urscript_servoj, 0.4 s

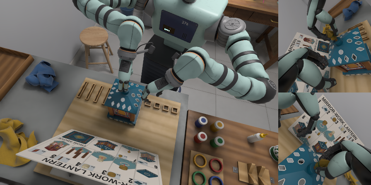R joints 105 50 -70 104 99 -94 93, 543 -32 1044, 0 0 -100, 97 26 0, 15, tips 12 25 104, 18 52 105, 3 53 105. L joints 86 55 -47 109 103 -92 58, 525 76 1039, 0 0 -100, -76 64 0, 35, tips 12 -16 104, 18 -63 106, 3 -63 105. Torso joints 195. Base. Camera 807 140 1543, -46 -20 -87, -50 86 7
servoj([1.8339, 0.8651, -1.2130, 1.8147, 1.7195, -1.6347, 1.6309]) # right
rq_move(207) # right
set_thumb([0.012, 0.025, 0.104]) # right
set_index([0.018, 0.052, 0.105]) # right
set_middle([0.003, 0.053, 0.105]) # right
servoj([1.4935, 0.9613, -0.8284, 1.8955, 1.8040, -1.6059, 1.0145]) # left
rq_move(146) # left
set_thumb([0.012, -0.016, 0.104]) # left
set_index([0.018, -0.063, 0.106]) # left
set_middle([0.003, -0.063, 0.105]) # left
set_torso([0.195])
set_base([0.000, 0.000, 0.0000])

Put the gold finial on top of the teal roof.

servoj([1.8140, 0.8652, -1.2197, 1.8285, 1.6925, -1.6226, 1.6382]) # right
rq_move(255) # right
set_thumb([0.014, 0.032, 0.102]) # right
set_index([0.017, 0.048, 0.104]) # right
set_middle([0.003, 0.051, 0.104]) # right
rq_move(145) # left
set_middle([0.003, -0.062, 0.105]) # left
set_base([0.000, 0.000, -0.0002])
